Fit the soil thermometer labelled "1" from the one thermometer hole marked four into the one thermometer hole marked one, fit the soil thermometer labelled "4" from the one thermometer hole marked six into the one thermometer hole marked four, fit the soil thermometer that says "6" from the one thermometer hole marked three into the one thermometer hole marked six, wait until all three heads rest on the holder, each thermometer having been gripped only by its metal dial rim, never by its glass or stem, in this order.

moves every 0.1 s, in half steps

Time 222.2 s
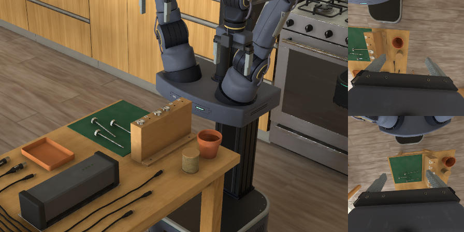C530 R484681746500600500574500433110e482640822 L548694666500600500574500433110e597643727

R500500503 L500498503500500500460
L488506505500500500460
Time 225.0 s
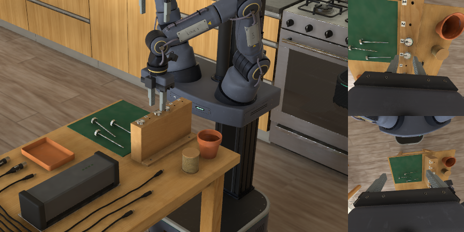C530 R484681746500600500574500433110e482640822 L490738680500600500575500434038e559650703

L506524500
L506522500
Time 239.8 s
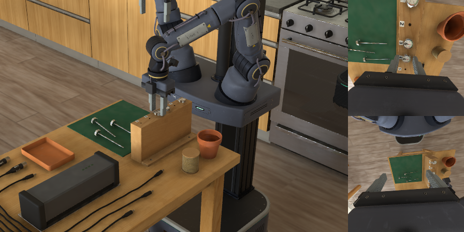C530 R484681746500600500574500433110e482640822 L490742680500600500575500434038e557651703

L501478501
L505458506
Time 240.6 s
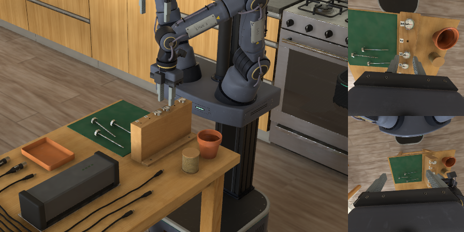C530 R484681746500600500574500433110e482640822 L497737688500600500575500434038e566646708

hold
hold
L501510501500500500494
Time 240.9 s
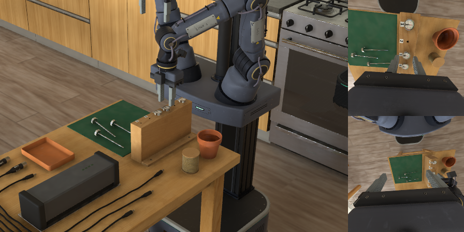C530 R484681746500600500574500433110e482640822 L497737688500600500575500434038e566646708

L501522501
L501526501
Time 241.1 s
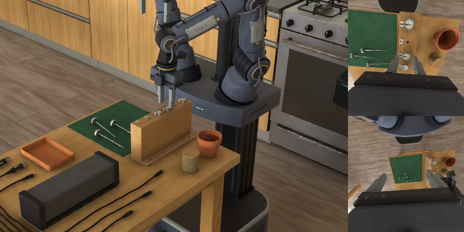C530 R484681746500600500574500433110e482640822 L497739688500600500575500434038e565647708

L503522503
L501512501
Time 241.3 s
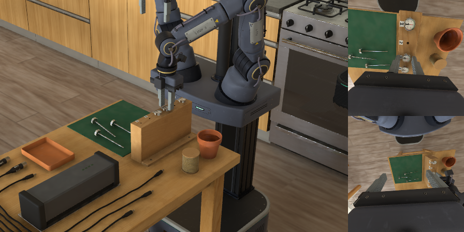C530 R484681746500600500574500433110e482640822 L497741688500600500575500434032e564647707

L501504501
hold
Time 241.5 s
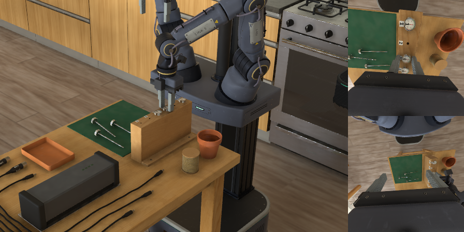C530 R484681746500600500574500433110e482640822 L497743688500600500575500434032e564647707

L501498501500500500468
L501498501
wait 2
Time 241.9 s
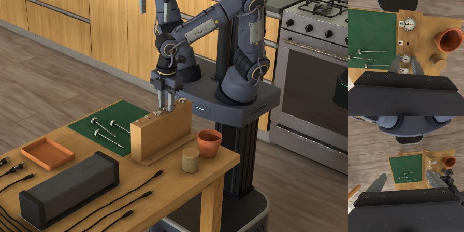C530 R484681746500600500574500433110e482640822 L497743688500600500575500434031e564647707

hold
hold
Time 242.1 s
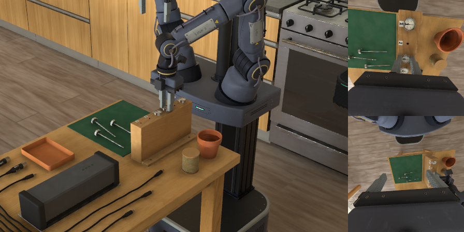C530 R484681746500600500574500433110e482640822 L497743688500600500575500434024e564647707

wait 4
L498500504
hold
hold
L498490504
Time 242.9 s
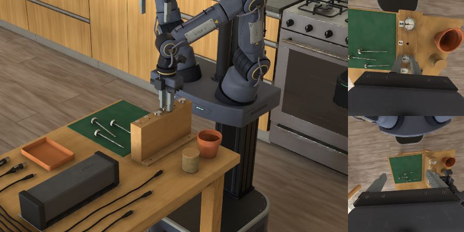C530 R484681746500600500574500433110e482640822 L497743688501600500575500434024e563647707

L498476504
L498458504
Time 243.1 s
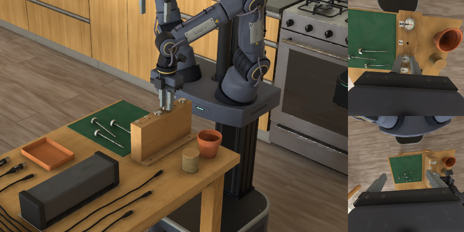C530 R484681745500600500574500433110e482640822 L497741688501600500575499434024e564647708

L498444504
L500432503
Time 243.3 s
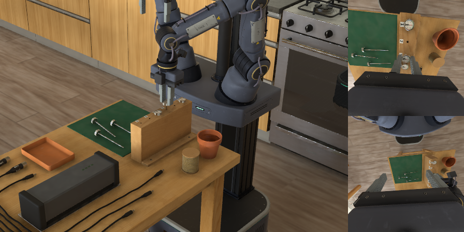C530 R484681745500600500574500433110e482640822 L497736688500600500575500434024e566646709

L500426503
L500422503
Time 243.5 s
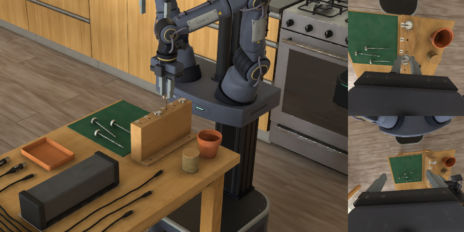C530 R484681746500600500574500433110e482640822 L497728688500600500575500434024e568645710

L500424503
L501426501
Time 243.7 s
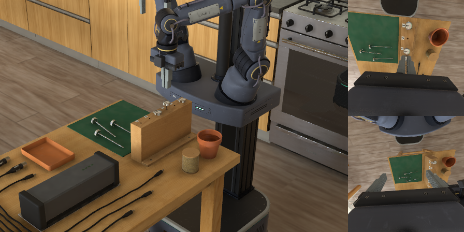C530 R484681746500600500574500433110e482640822 L497720688500600500575500434000e570645712

L501442501
hold
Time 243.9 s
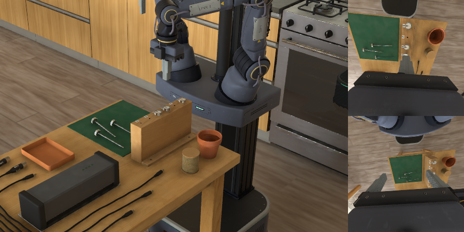C530 R484681746500600500574500433110e482640822 L497713688500600500575500434000e571644713

L501494501
hold
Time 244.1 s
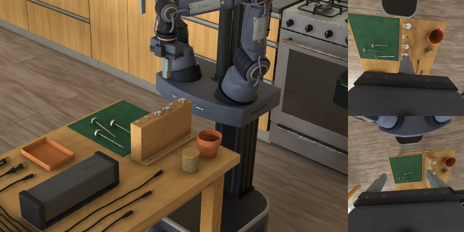C530 R484681746500600500574500433110e482640822 L497713688500600500575500434000e571644713

L501500501500500500538
L501522501
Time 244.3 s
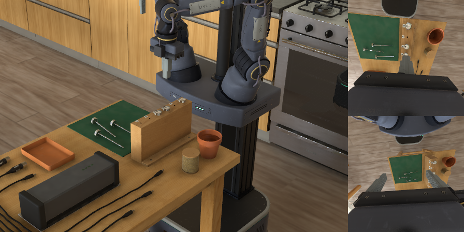C530 R484681746500600500574500433110e482640822 L497713688500600500575500434000e571644713

L501550501
L503576500
